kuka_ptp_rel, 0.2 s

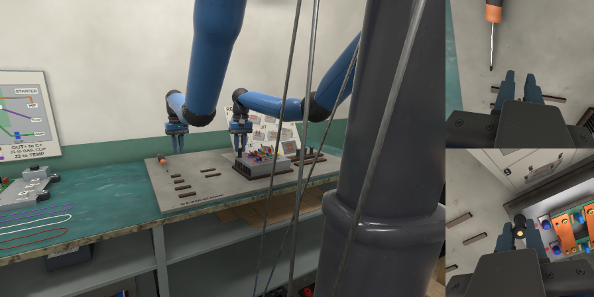R joints -34 29 71 -1 -99 34, 523 78 112, 2 0 -100, 0 -100 0, 20. L joints 15 28 72 0 -100 0, 582 350 106, 0 0 -100, 26 -96 0, 18. Torso joints 832. Base. Camera -381 306 386, 95 -16 -28, -17 -99 -1

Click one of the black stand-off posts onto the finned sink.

R: GRIP(35.4)
